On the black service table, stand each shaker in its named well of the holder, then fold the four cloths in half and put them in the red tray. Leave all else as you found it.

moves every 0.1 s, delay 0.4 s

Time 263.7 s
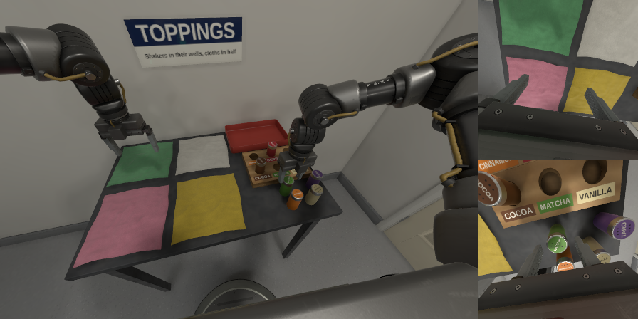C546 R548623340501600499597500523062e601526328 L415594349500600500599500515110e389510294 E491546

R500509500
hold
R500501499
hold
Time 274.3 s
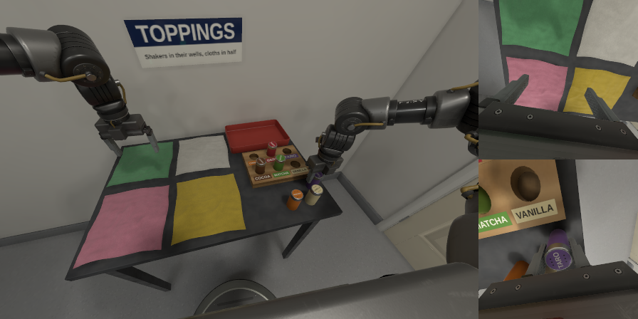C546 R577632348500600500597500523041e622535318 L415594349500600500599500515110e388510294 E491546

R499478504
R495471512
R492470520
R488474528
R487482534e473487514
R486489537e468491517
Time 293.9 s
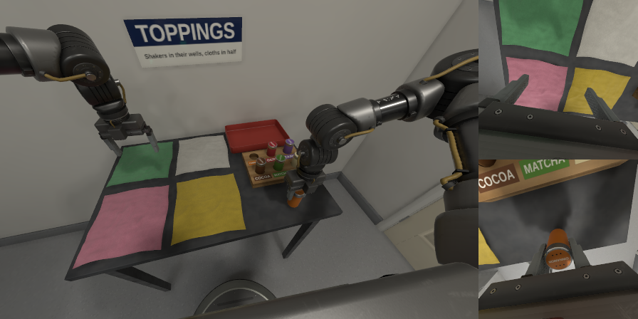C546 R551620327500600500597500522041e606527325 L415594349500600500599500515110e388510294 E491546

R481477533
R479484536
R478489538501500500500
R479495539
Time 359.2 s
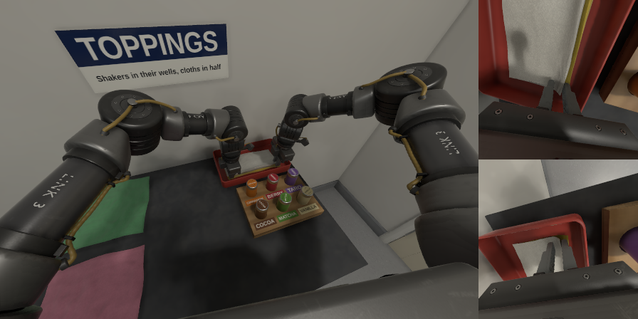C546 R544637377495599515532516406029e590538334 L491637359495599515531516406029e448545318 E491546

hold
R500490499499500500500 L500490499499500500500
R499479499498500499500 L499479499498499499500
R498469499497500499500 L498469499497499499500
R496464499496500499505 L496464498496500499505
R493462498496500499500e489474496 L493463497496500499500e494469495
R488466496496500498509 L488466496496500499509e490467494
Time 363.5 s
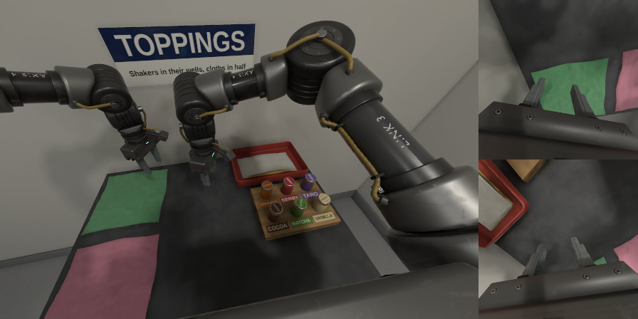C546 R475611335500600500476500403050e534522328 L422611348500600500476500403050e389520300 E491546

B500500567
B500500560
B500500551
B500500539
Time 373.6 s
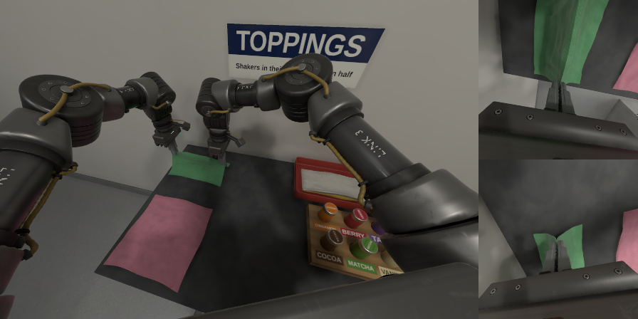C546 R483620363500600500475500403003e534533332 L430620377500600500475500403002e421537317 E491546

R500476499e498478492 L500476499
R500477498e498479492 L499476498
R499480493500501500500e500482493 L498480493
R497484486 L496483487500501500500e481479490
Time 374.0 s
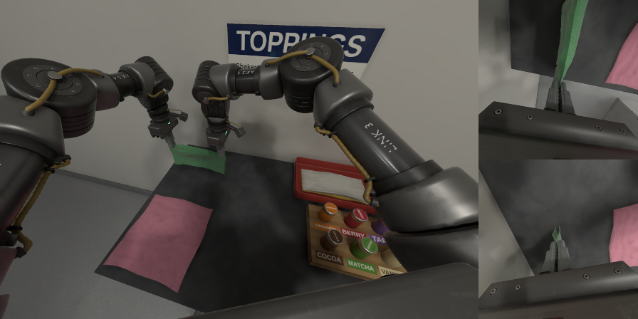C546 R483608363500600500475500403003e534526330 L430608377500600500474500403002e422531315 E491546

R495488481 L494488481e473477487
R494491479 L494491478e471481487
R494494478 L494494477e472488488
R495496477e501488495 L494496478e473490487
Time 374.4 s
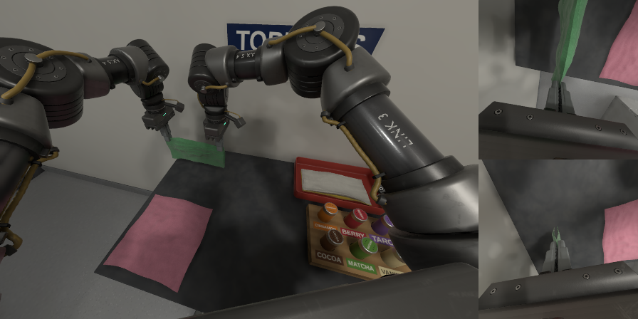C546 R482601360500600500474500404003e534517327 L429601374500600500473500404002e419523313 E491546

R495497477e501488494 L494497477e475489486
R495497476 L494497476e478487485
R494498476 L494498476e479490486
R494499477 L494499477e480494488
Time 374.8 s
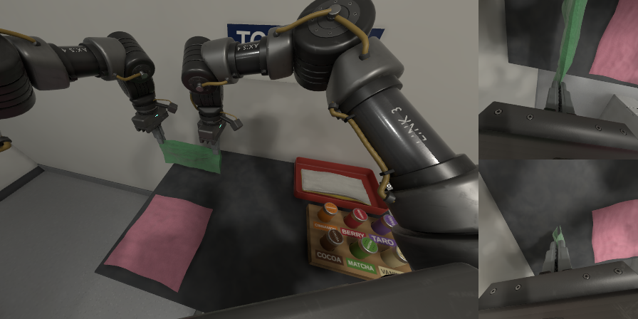C546 R480598351500600500474500404003e536513325 L427598365500600501473500404002e407517307 E491546

R495500479 L494500480e482496489
R496500482 L495500482
R497499486 L496500486
R498500490 L497500490
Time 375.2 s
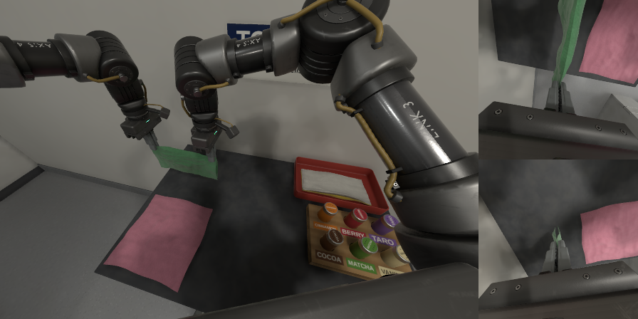C546 R478597340500600500474500404003e536511324 L424597355500600501473501404002e397513301 E491546

R499500495 L499500495499500500500
hold
hold
hold
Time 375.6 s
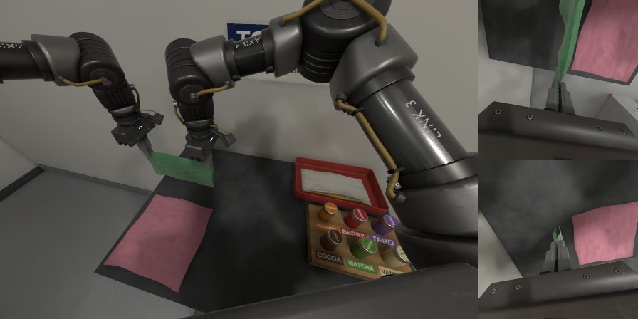C546 R476597334500600500474500404003e536510324 L422597348500600500473500404002e391512297 E491546

hold
hold
hold
hold
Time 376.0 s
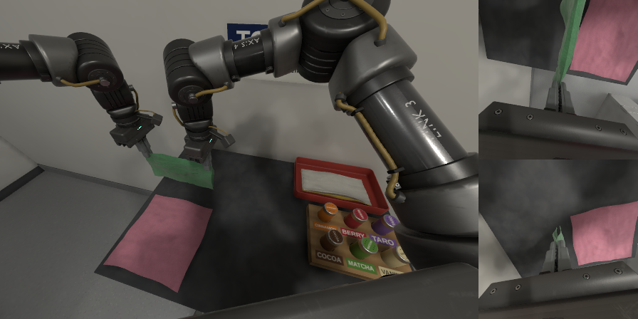C546 R476597334500600500474500404003e535510324 L422597348500600500473500404002e391512297 E491546

hold
hold
hold
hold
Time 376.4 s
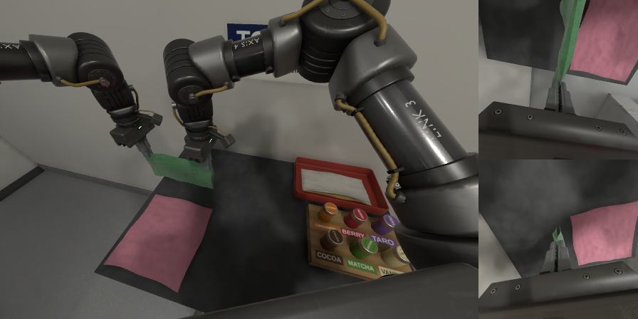C546 R476597334500600500474500404003e535510324 L422597348500600500473500404002e391512297 E491546

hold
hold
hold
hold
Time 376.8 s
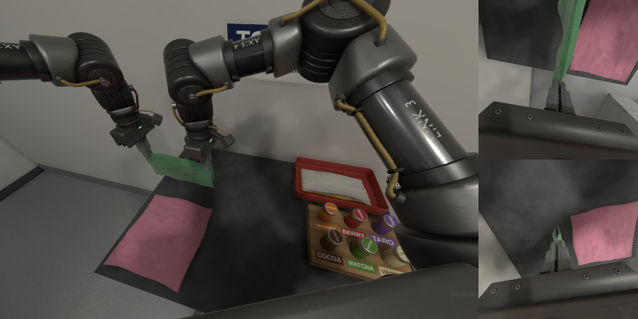C546 R476597334500600500474500404003e535510324 L422597348500600500473500404002e391512297 E491546

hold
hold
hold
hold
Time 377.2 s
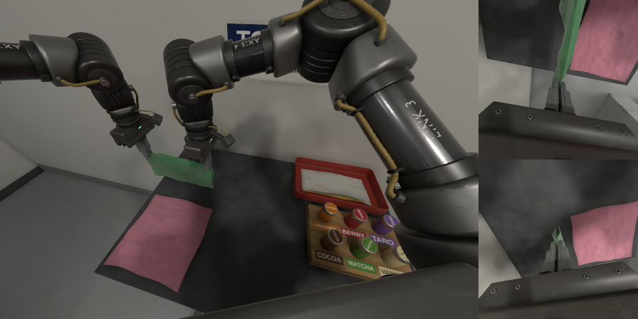C546 R476597334500600500474500404003e535510324 L422597348500600500473500404002e391512297 E491546

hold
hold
B500500498
B500500490
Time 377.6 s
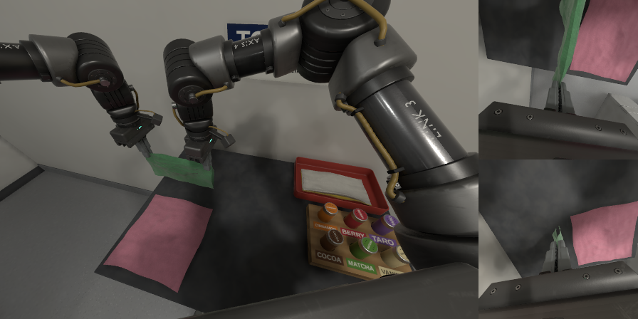C546 R476597334500600500474500404003e535510324 L422597348500600500473500404002e391512297 E491546

B500500477
R502500500 L502499501 B500500462
R504500501 B500500450
B500500441
L502500500 B500500434
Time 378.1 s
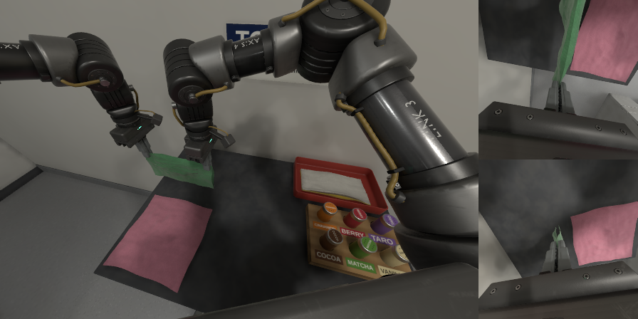C546 R476597334500600500474500404003e536510324 L423597348501600500473500404002e392512297 E491546

B500500429
R501499499500501500500 B500500427
B500500429
R501500500 B500500433
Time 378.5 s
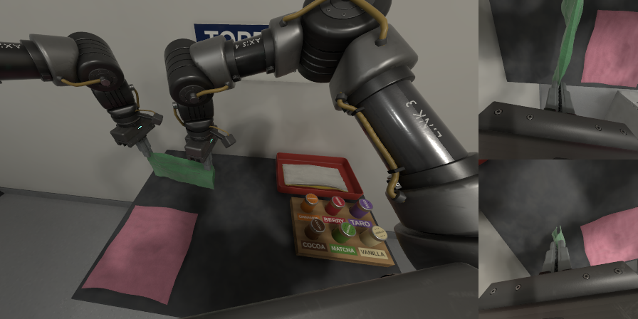C546 R476597334500600500474500404003e536510324 L423597348500600499473500404002e392512297 E491546

B500500438
R499500499500500499500 B500500446
B500500457
B500500470
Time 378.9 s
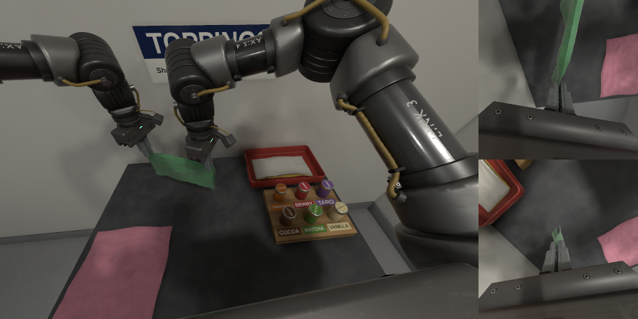C546 R476597334499600500473500404003e539510323 L423597348500600499473500404002e394512300 E491546

L498499499 B500500484
R498499499 L497500499
L497500499
hold
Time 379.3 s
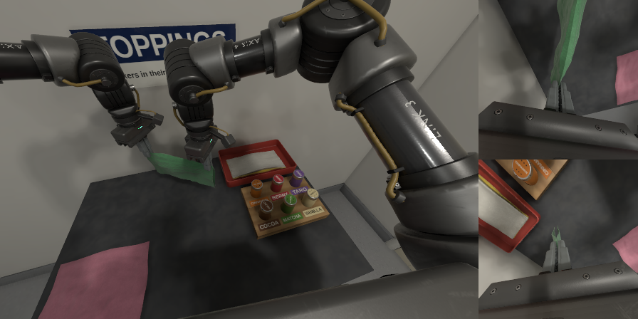C546 R476597334500600500473500404003e536510323 L423597348500600499473499404002e392512298 E491546

hold
hold
hold
hold
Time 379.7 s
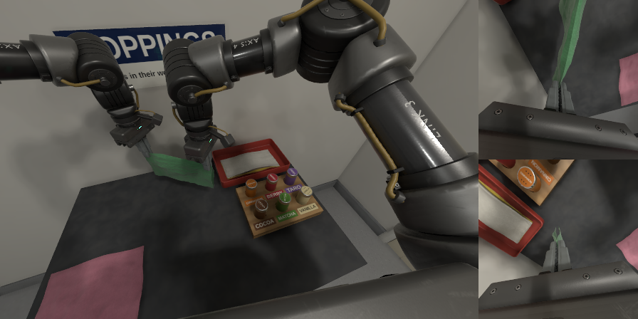C546 R476597334500600500473500404003e535510324 L422597348500600500473500404002e392512297 E491546

hold
hold
hold
hold
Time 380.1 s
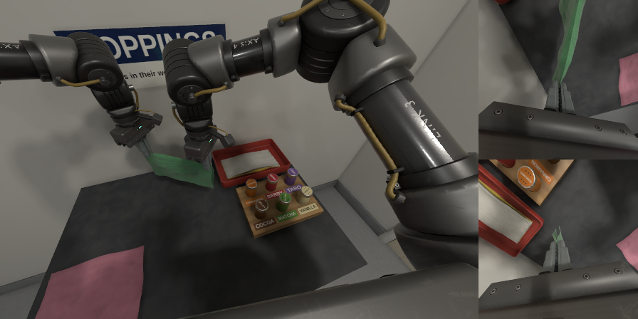C546 R476597334500600500473500404003e535510324 L422597348500600500473500404002e391512297 E491546

hold
hold
hold
hold
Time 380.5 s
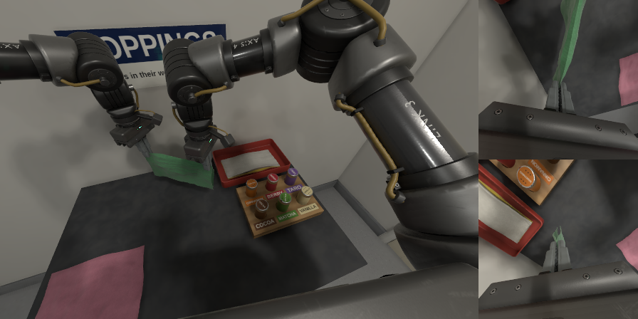C546 R476597334500600500473500404003e535510324 L422597348500600500473500404002e391512297 E491546

hold
hold
R506499504501499500500 L505499502501499500500
R513499510502497499500 L512499504502497500500
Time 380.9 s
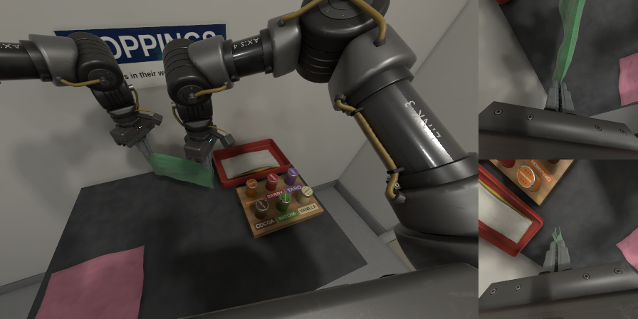C546 R476597334500600500473500404003e535510324 L422597348500600500473500404002e391512297 E491546

R520499515502496499500 L518499507502496500500
R524499518502495499500 L521499509502495499500
R525498519503495500500 L522498509503495499500
R524498519504495499500 L522498509504495500500
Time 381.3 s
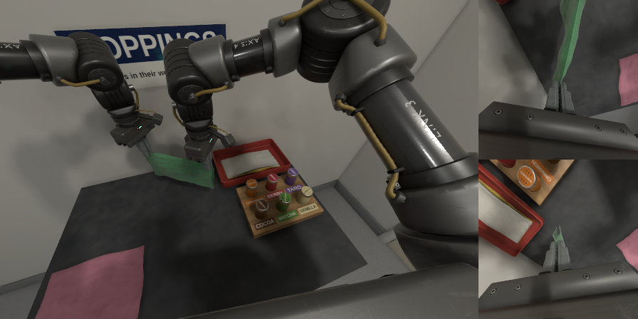C546 R478597335500600501474501403003e537510324 L424597349501600501475501403002e393512298 E491546

R524498518504495499500 L522498508504495500500
R524498519503495499500 L522499508503495499500
R524498520503495499500e520495500 L523499509503495499500
R524499520504495499500e519495500 L522498510504494500500
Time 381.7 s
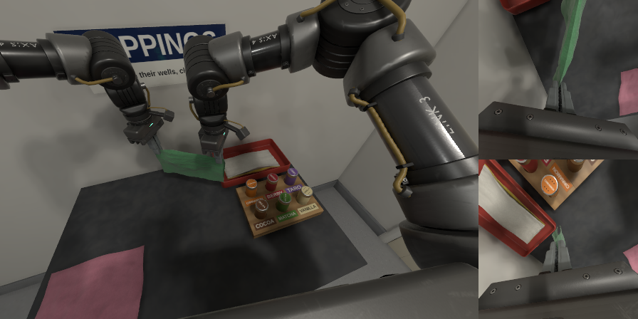C546 R487596343501600505482505402003e546508326 L433596352501600504482505402002e398512301 E491546

R523499519504494500500e520496500 L522498509504494500500
R523498519504494500500 L522498509504495500500
R523498520504495500500 L522499509504495500500
R523498520504495500500 L523499510504495500500
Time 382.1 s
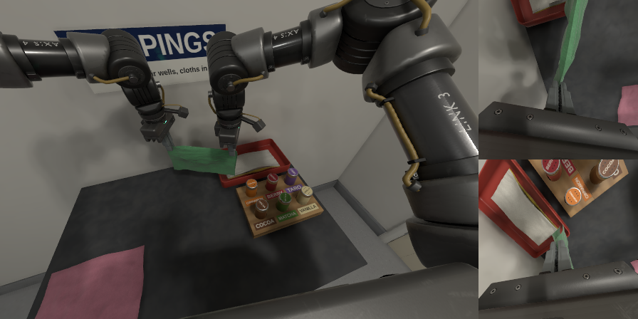C546 R498595351501600510489510401003e554507326 L443595356501600509489509401002e404513304 E491546

R523499520504495499500 L523499510504494500500
R523499520504494499500 L522498510504494500500e520499505
R522498521505494500500 L522498510505495500500e520498504
R522498521505494501500 L522498510505495500500e521499504
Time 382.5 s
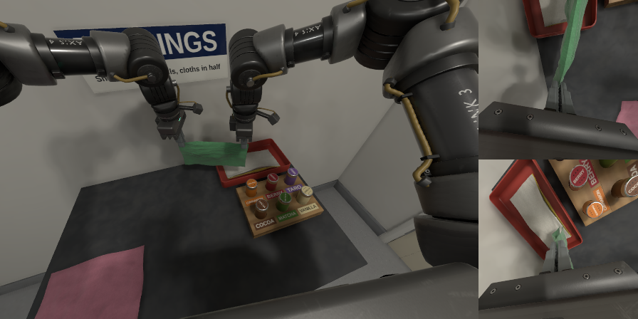C546 R509595361500599516499516401003e563506327 L453595361500599516498516401002e412514307 E491546

R521499521505495501500 L523499510505494500500
R522499522505495500500 L523499511505494500500
R521499522505494500500 L522499512505494501500
R520499522506494501500 L521499512506494501500
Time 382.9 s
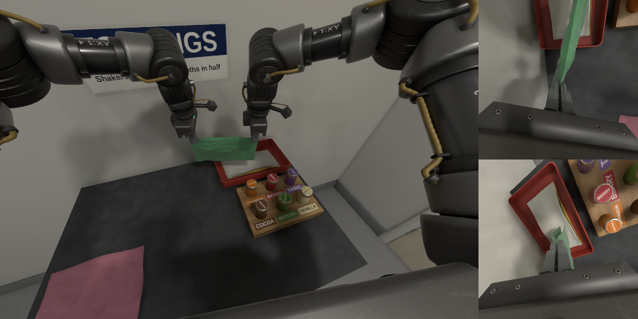C546 R517594369499598522506522403003e571506327 L462594365499598521506521402002e421514309 E491546

R520500523506494501500e518502498 L521500512506494501500
R518500524507494501500 L519500513507494501500
R514500527509494502500 L517500515509494502500
R511502528510494502500 L513501517511495503500
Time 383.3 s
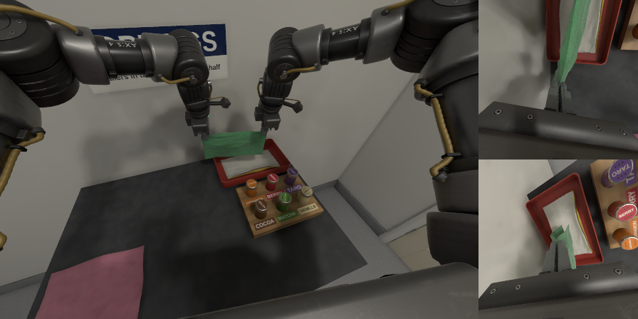C546 R528594380495595530515530406003e580508326 L473594371495596529515529406002e432515311 E491546

R506506528511495503500e518520505 L509506519512495503500
R502511527512495504500e517525507 L505511519512495503500
R500518524511496503500 L502517516510496503500
R499522518508497502500e510526507 L501522512508497502500
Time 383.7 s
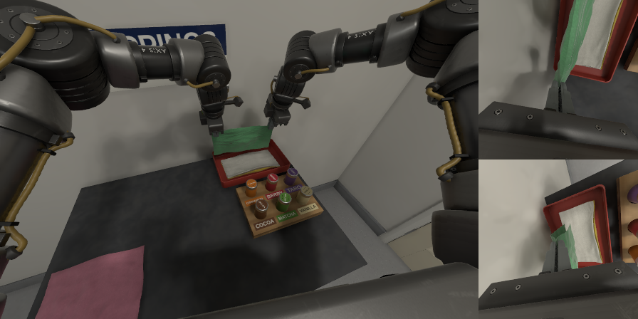C546 R533594390490592538522540411003e586511327 L480594376490592538522540411002e442517312 E491546

R499523511505498501500e509528507 L500523508505498502500
R499522506503499501500 L500522504503499501500
R500517503502500501500 L500518501
R500511501 L500512500
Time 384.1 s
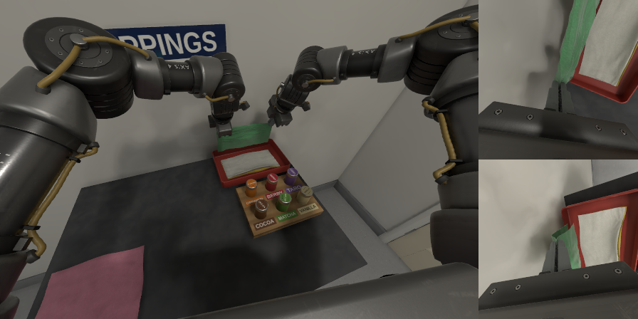C546 R534602401483584552526555420003e592522330 L482601384483584552526555420002e448524314 E491546

R500506499
L500501500
hold
hold
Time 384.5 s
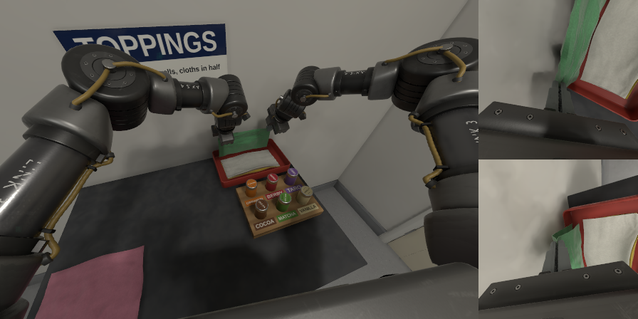C546 R534609403482582554526557422003e593529331 L482609386482582554526557422002e449529315 E491546

hold
hold
hold
hold
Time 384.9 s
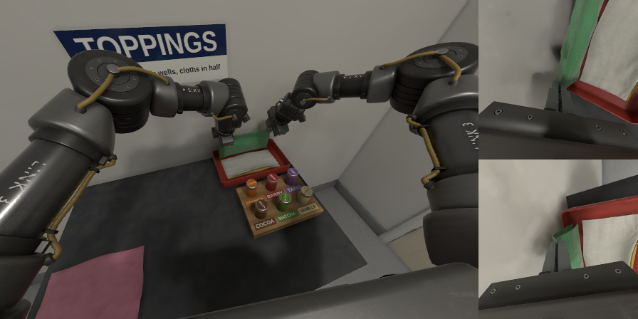C546 R534610403482582554526557422003e593529332 L482610386482582554526557422002e449530315 E491546

hold
R500503497 L500503497
R501507494498500499500 L501507494499500500500
R503509491496500499500 L503510490497500499500
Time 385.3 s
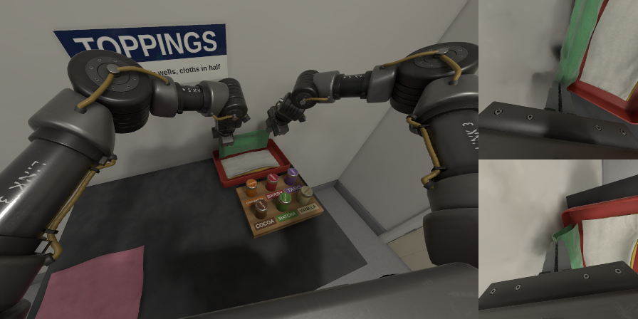C546 R534610403482582554526557422003e593529332 L482610386482582554526557422002e449529315 E491546

R504510488495500498500 L505510487495500498500
R505510485495500498500 L505510485494500498500e500500500
R505509484494500498500 L505509484493500498500
R506509484493500498500 L505509484493500498500
